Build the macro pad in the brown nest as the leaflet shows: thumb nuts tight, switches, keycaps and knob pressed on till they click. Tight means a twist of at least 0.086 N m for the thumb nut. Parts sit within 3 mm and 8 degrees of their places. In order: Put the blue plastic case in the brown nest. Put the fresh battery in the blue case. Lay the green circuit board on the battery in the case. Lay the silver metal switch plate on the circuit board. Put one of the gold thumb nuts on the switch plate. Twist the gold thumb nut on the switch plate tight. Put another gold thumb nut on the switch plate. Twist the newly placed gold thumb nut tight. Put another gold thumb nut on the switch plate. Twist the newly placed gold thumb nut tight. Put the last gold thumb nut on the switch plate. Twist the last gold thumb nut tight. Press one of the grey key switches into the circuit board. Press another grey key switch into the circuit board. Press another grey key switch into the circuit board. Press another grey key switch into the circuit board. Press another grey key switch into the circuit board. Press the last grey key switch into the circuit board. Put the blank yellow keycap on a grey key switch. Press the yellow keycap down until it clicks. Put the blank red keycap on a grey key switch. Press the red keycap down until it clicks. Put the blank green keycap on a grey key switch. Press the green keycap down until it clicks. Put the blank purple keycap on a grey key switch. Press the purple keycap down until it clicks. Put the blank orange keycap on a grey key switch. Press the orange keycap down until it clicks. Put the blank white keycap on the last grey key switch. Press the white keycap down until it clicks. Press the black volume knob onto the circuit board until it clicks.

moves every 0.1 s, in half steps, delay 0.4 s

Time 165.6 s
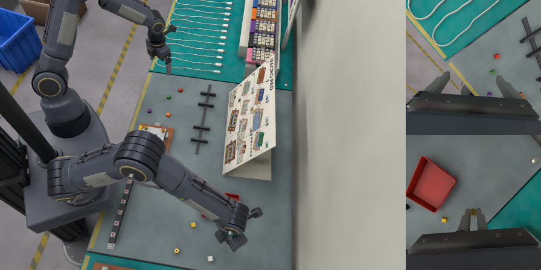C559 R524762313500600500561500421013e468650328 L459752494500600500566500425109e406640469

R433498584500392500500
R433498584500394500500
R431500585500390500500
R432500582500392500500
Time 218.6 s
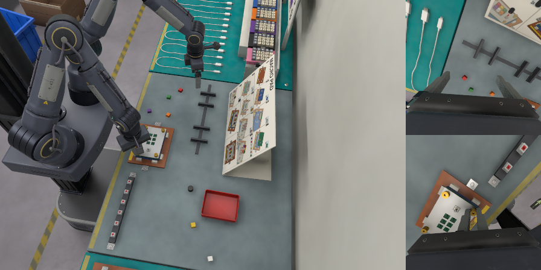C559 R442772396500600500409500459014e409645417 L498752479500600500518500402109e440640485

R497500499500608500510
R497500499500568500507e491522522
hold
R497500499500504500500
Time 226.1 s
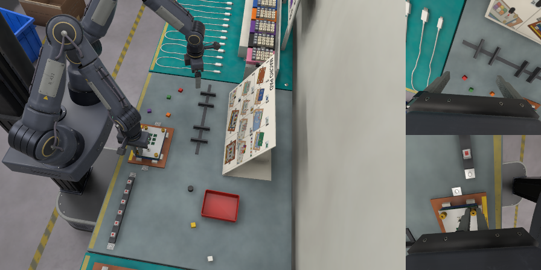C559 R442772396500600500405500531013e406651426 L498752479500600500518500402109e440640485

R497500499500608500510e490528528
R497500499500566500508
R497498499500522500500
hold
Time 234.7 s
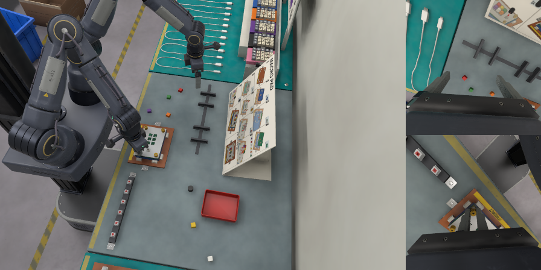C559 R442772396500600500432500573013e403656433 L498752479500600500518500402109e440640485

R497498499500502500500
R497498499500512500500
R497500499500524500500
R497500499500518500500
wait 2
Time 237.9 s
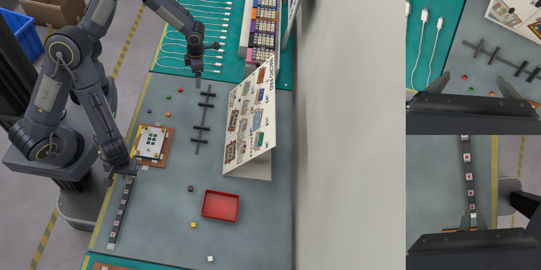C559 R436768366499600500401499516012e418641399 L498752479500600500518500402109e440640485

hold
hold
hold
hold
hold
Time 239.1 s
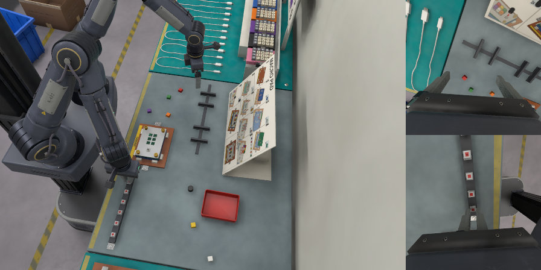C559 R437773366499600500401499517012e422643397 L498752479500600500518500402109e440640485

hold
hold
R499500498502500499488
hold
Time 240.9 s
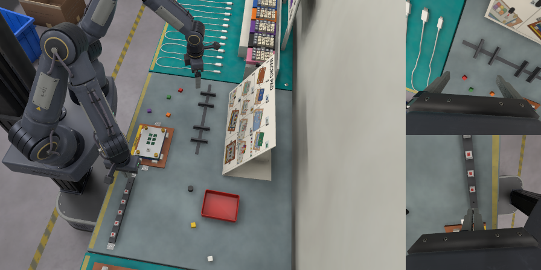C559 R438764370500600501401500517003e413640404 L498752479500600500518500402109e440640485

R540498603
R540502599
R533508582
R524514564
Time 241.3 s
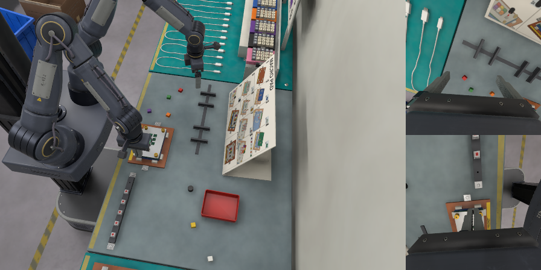C559 R447762390500600500401500517003e403646421 L498752479500600500518500402109e440641485

R514518536
R504518512
R500510500
hold
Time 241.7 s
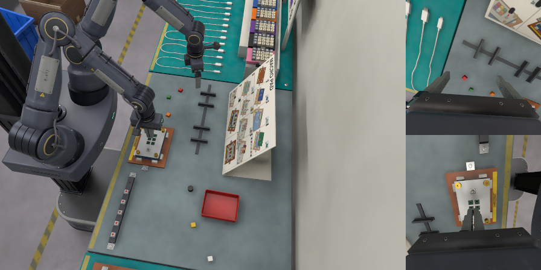C559 R454762410499600500401499517003e399653431 L498752479500600500518500402109e440641485

hold
hold
hold
hold
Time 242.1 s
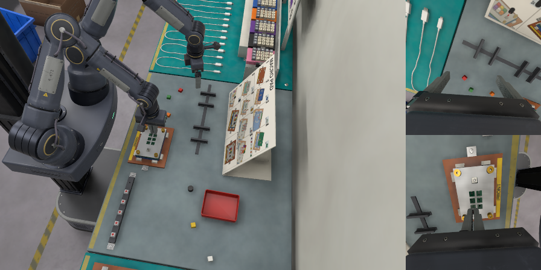C559 R457766416500600501401500517003e400656433 L498752479500600500518500402109e440641485

R497512499
R499522498499500498500
R499522498e508518512
R497514499
R497506499
hold
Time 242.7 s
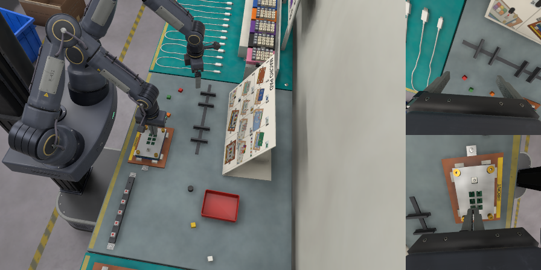C559 R457768416500600500401500517003e401656434 L498752479500600500518500402109e440641485

hold
R499504498
R499510498
R497512499
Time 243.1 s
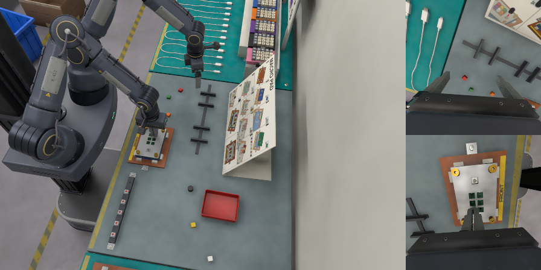C559 R457771416500600500401500517003e402659435 L498752479500600500518500402109e440641485

R497514499
R497514499
hold
hold
R497506499
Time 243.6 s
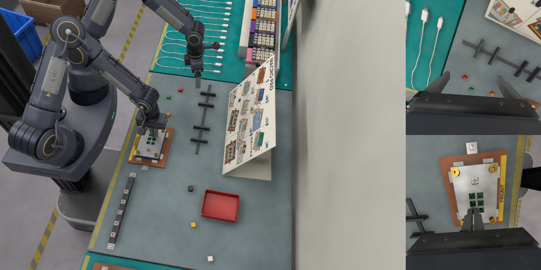C559 R457771416501600500401501517003e403659435 L498752479500600500518500402109e440640485

R497500499500500500510
R497498499500500500507
hold
hold
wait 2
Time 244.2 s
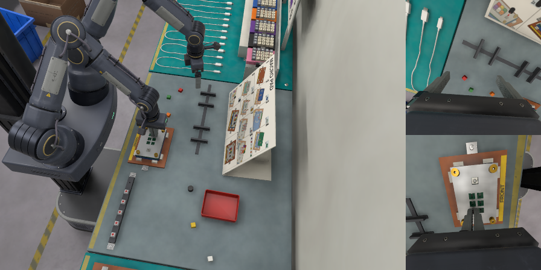C559 R457771416500600500401500517003e403659435 L498752479500600500518500402109e440641485

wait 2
R495466489
R490436476500500500503
R478448444500500500503
R467478414500500500503e507464465
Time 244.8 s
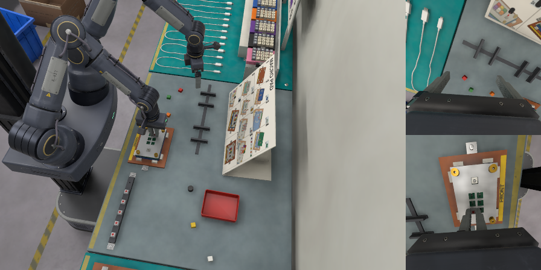C559 R457771416500600500401500517010e403659435 L498752479500600500518500402109e440641485

R463494398500500500503e521468458
R460498397e528470450
R459500398e533470445
R460500397e536472439
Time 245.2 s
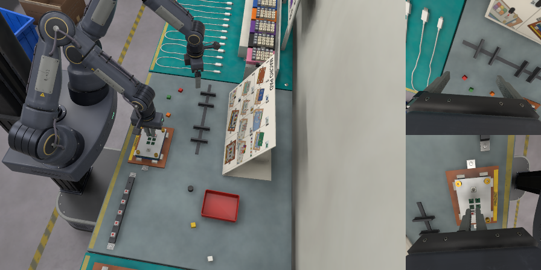C559 R454762408500600500401500517010e399652431 L498752479500600500518500402109e440640485

R460500397e538474433
R459500393
R460502397
R466508407
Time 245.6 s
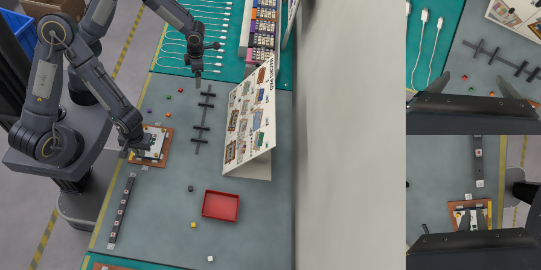C559 R446762386501600500401500517013e404645420 L498752479500600500518500402109e440640485

R474522432
R484534461
R493530486498500501500
R496518497
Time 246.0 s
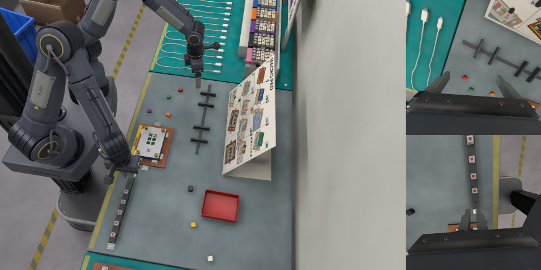C559 R438762364501600501401500517013e413639402 L498752479500600500518500402109e440640485

R498508501
hold
hold
hold
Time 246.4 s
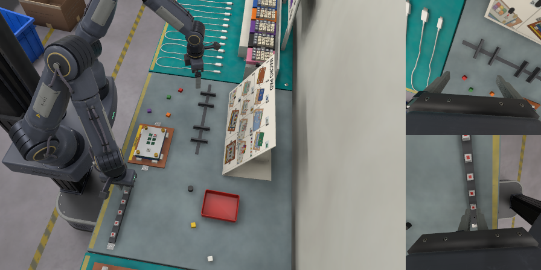C559 R435768356500600500401500516013e421640389 L498752479500600500518500402109e440640485

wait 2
R499514498
R497528499
R497526499
R498516501
R498508501
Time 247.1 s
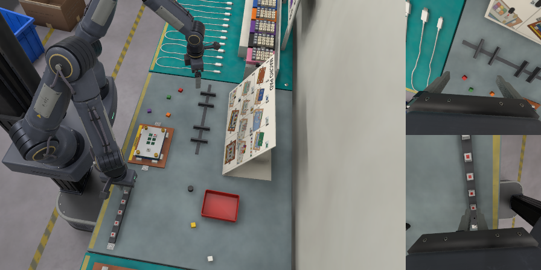C559 R435769356500600500401500516013e422640389 L498752479500600500518500402109e440640485

R497504499
hold
hold
R500500500500500500487
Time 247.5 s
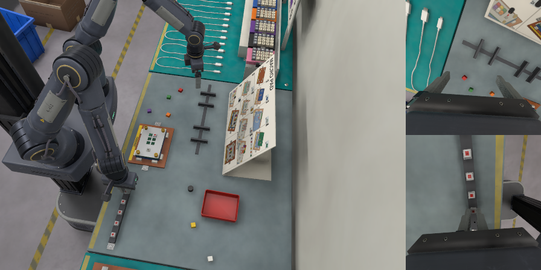C559 R435774356500600500401500517013e426642384 L498752479500600500518500402109e440640485

hold
R497500499
hold
hold
hold
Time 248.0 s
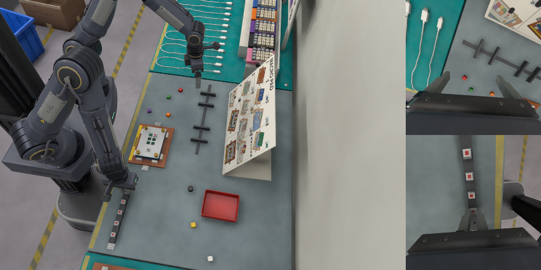C559 R435775356500600500401500516013e427643383 L498752479500600500518500402109e440640485

R500464500
R501432506e439474574
R506434538e433482593
R517454568e438496597
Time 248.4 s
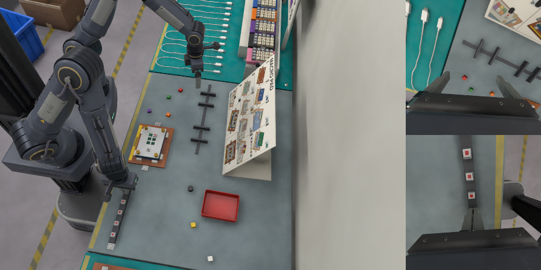C559 R435775356500600500401500516003e427643383 L498752479500600500518500402109e440640485

R526478590e448510596
R527494601e457520587
R528498607e458524580
R529498604e457526569
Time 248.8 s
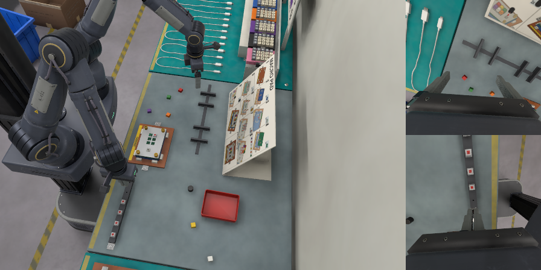C559 R436763362500600500401500516003e417639395 L498752479500600500518500402109e440640485

R529500604e460528563
R528500603e464530557
R528498603e466530551
R526500599e473532543
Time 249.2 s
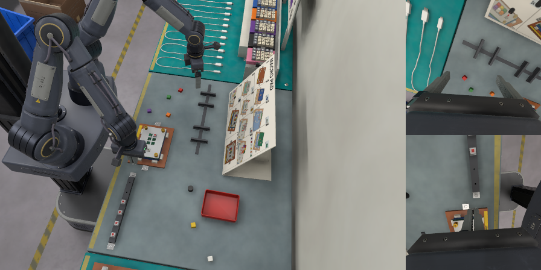C559 R443762383500600499401500517003e406642415 L498752479500600500518500402109e440640485

R522508583e486530534
R516516562e498528526
R509518531
R503516510
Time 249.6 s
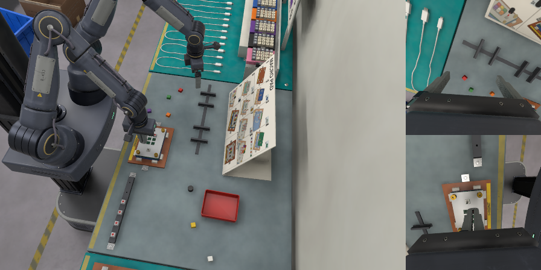C559 R449762406500600499401500517003e397649428 L498752479500600500518500402109e440640485

hold
R497502499
R497500499
hold
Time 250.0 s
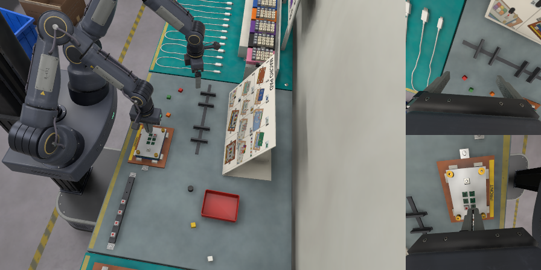C559 R452765417500600499401500516003e395655435 L498752479500600500518500402109e440640485

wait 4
R499510498
R499522498
R499522498
R497516499502498499500
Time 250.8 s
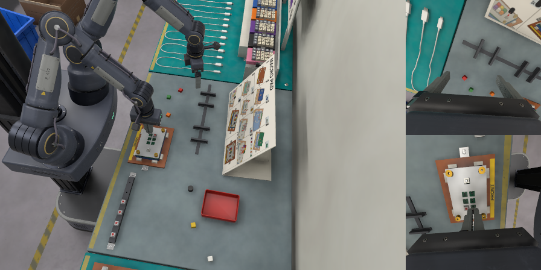C559 R452766417500600500401500516003e396655435 L498752479500600500518500402109e440640485

hold
hold
hold
R499504498
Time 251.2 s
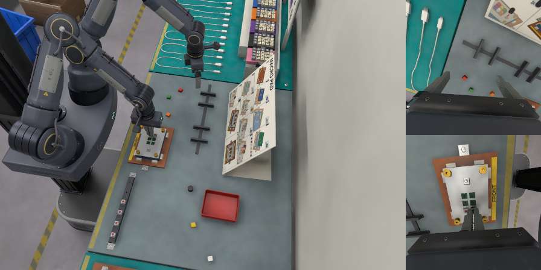C559 R453770417500600500401500516003e398657435 L498752479500600500518500402109e440640485

R499510498
R497512499
R497514499
R497514499
hold
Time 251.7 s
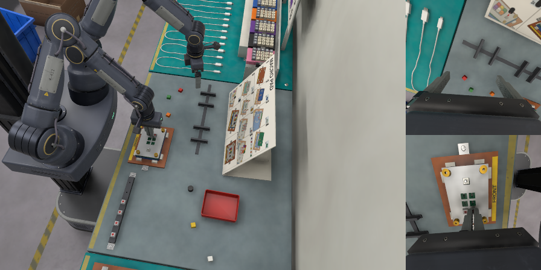C559 R453771417500600500401500516003e399657435 L498752479500600500518500402109e440640485

hold
R499506498
R499500498500500500510
R497498499500500500507
hold
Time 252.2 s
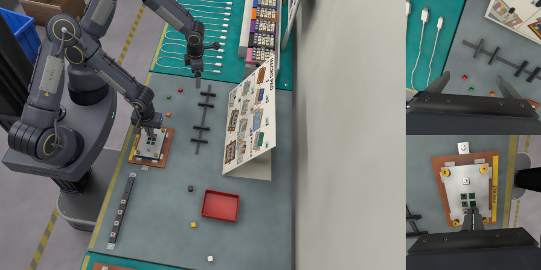C559 R453771417500600500401500516003e400658435 L498752479500600500518500402109e440641485

hold
hold
R498500496
hold
hold
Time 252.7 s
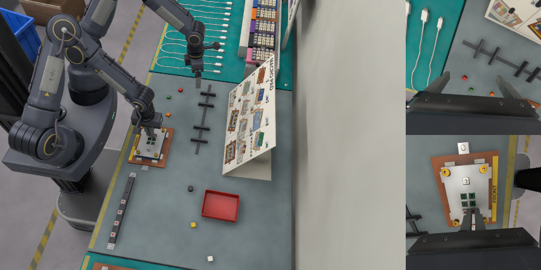C559 R452771417500600500401500516010e400657435 L498752479500600500518500402109e440641485

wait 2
R495466491
R493436477500500500503e468468485
R483448446500500500503
R475478416500500500503
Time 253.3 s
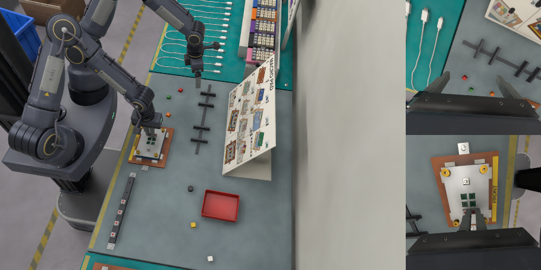C559 R453771417500600500401500516010e400657435 L498752479500600500518500402109e440640485

R472494397500500500503
R471498396e533472454
R469498397
R471498396
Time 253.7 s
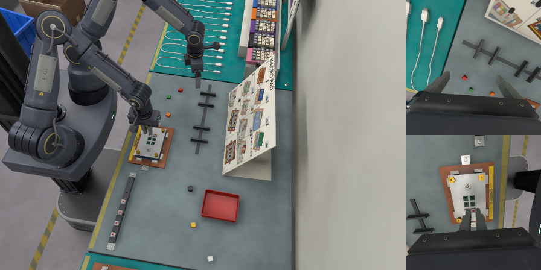C559 R451762411500600500401500515010e396652431 L498752479500600500518500402109e440640485

R470500394
R470500394
R471500396
R472500397e539488426
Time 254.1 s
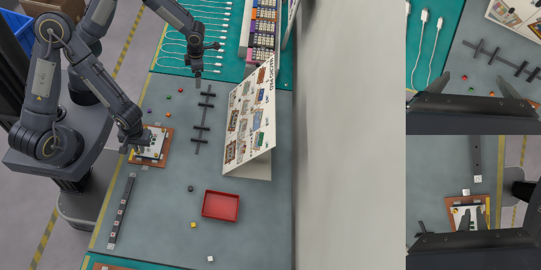C559 R445762389500600501401500515013e403644420 L498752479500600500518500402109e440640485

R470504398498502501500
R473510408
R481522438
R491532464
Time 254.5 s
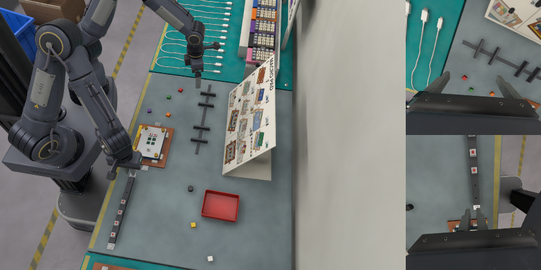C559 R439762367500600501401500515013e412639402 L498752479500600500518500402109e440640485

R495528487
R498518496
hold
hold
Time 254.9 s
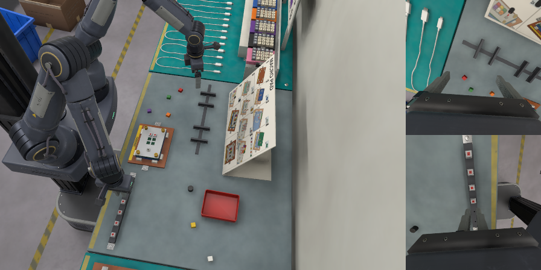C559 R434764348500600501401500516013e420638385 L498752479500600500518500402109e440640485

hold
hold
hold
hold
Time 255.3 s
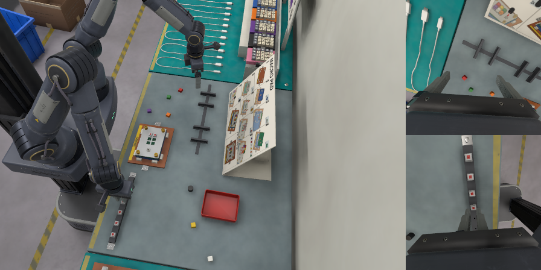C559 R434769346500600500401500516013e424640380 L498752479500600500518500402109e440640485

R498514501
R496528502
R497526499
R497516499
R497508499
R497504499
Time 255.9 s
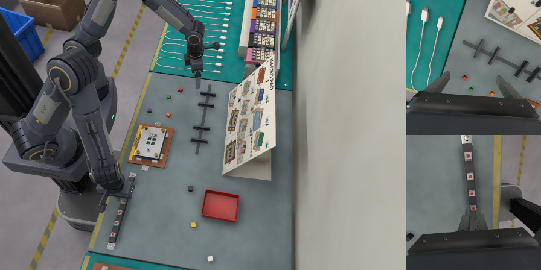C559 R433771347500600500401500516013e425641379 L498752479500600500518500402109e440640485

R498502501
hold
hold
R498500501500500500487
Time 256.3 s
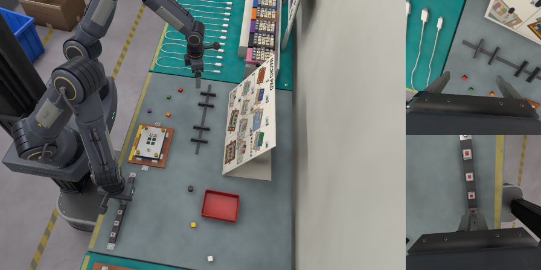C559 R433774346500600500401500516013e428643374 L498752479500600500518500402109e440640485

hold
R499498498
hold
hold
R498500501
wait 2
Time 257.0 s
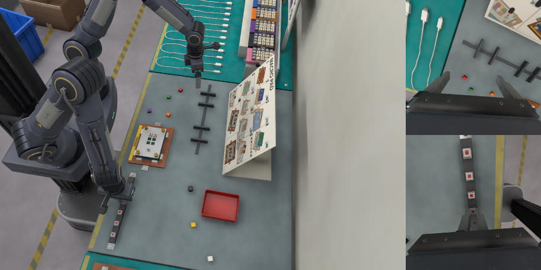C559 R433775346500600500401500516013e428643374 L498752479500600500518500402109e440640485

R498466501
R500436504
R507436530
R518454558500500500500
R527476578e466504596
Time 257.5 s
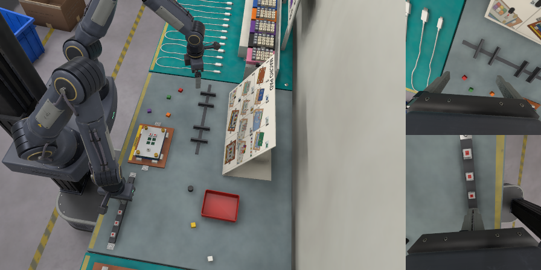C559 R433774346499600500401499516003e428643374 L498752478500600500518500402109e440640485

R531492592e472514595
R532498598e471520587
R533498595e468520577
R534500597e467522571
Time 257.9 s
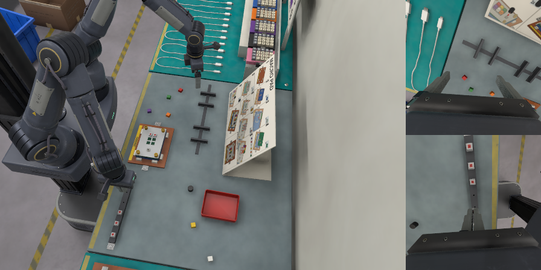C559 R436762355500600500401500516003e417638390 L498752479500600500518500402109e440640485

R532500598e467524567
R531500596e468526559
R533498595e471528553
R533498595e474530549
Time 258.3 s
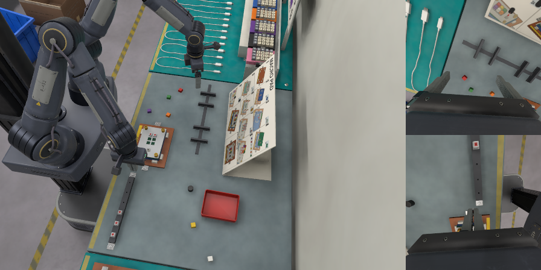C559 R444762376500600499401500516003e411642410 L498752479500600500518500402109e440640485

R530502588e479528542
R522510570e491526531
R514516549e502522521
R509518527e506516512
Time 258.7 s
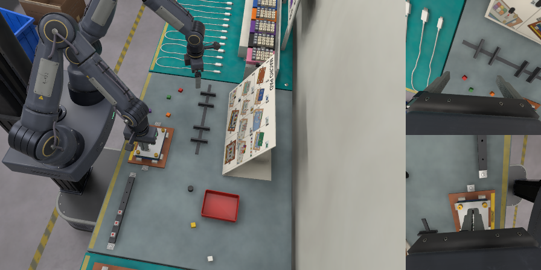C559 R451762397500600500401500516003e403648424 L498752479500600500518500402109e440641485

R502516508
hold
R499500498
hold
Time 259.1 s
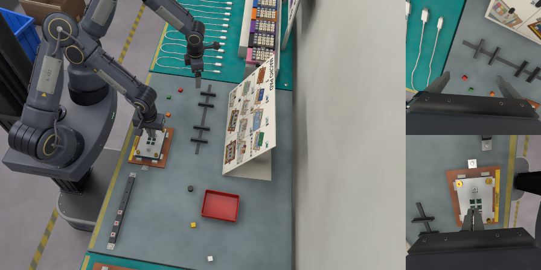C559 R456764411500600500401500516003e400654432 L498752479500600500518500402109e440640485

hold
hold
hold
hold
hold
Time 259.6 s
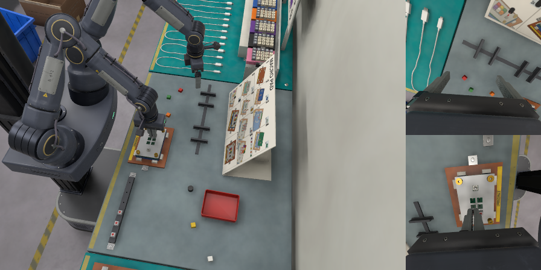C559 R456766412500600500401500516003e401655432 L498752479500600500518500402109e440641485

R496512497
R498522496
R498522496
R499514498
R497508499
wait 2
